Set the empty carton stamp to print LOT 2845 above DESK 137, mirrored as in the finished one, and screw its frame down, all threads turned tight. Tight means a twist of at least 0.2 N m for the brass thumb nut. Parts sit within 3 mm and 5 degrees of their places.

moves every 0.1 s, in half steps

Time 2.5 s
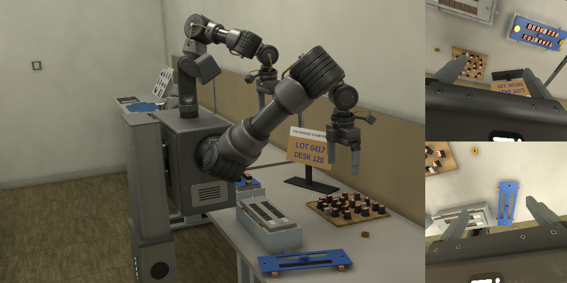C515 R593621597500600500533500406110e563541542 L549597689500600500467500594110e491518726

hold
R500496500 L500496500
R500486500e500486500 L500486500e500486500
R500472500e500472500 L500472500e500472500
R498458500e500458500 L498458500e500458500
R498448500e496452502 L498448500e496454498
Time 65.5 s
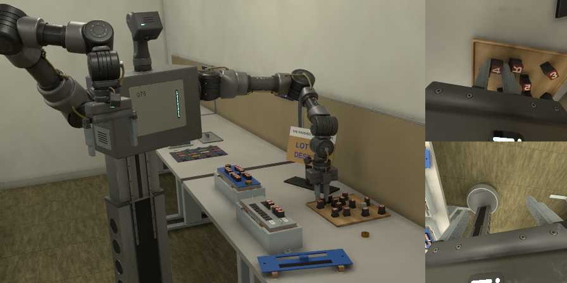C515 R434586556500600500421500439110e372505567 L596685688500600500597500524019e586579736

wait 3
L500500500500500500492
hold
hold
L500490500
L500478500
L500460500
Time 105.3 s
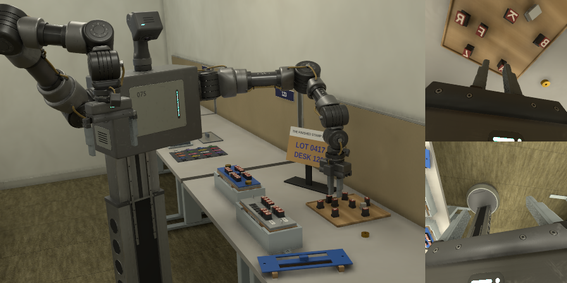C515 R434585556500600500421500439110e372505567 L607672669500600500554500416027e589569717

L587522548500540498500e501522506
L569516536500528498500e502526502
L548514525500518500500e500524498
L529508515500510500500
L513502505
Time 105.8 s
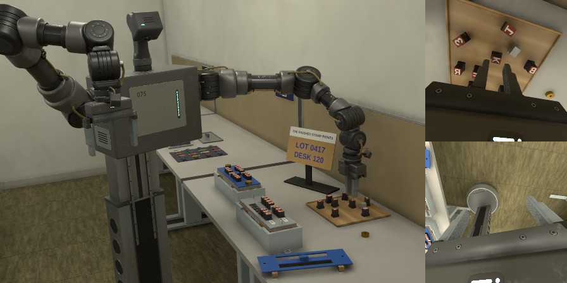C515 R434585556500600500421500439110e372505567 L622676678500600500534500406027e589574718

L502500500500502498500
hold
hold
L500514502
L500528502
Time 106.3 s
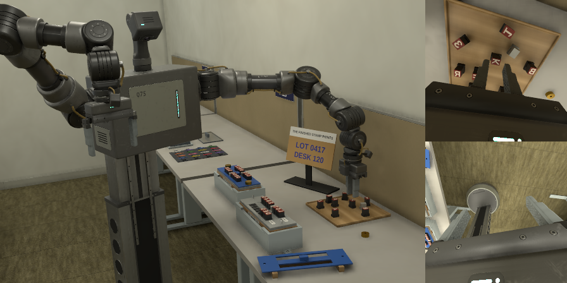C515 R433586556500600500421500439110e372505567 L623677678500600500533500406027e588574718

L498538500
L500536498
L500526500
L500518500500500500485
hold
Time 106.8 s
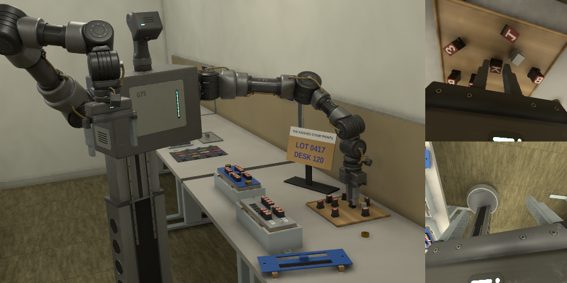C515 R434586556500600500421500439110e372505567 L623684678500600500533500406027e588579715

hold
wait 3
L500500500500500500492
hold
hold
L498488500
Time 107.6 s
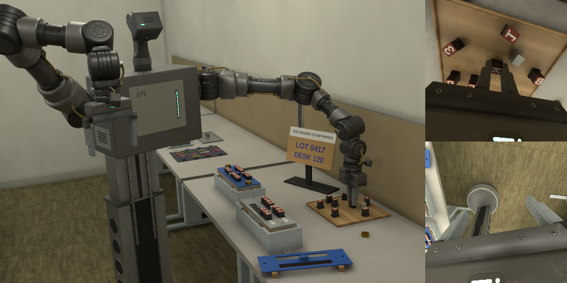C515 R434586556500600500421500439110e372505567 L623685678500600500533500406018e588579715

L498476500
L500458500
L496448500
L475444489500510500500
L446448474500524500500
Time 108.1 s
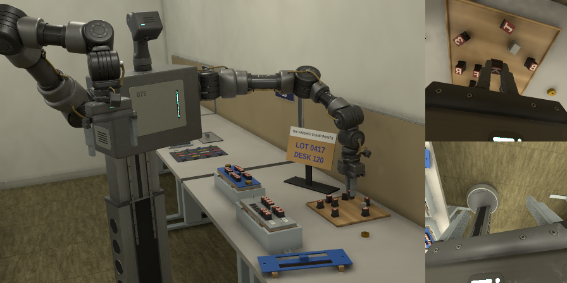C515 R434586556500600500421500439110e372505567 L620674677501600500529499404018e588573719

L412456456500540500500
Re502500500 L389462446500552502500e501470494
L376466440502560502500e502470480
L374468438502566502500e500472460
L374470438500572500500
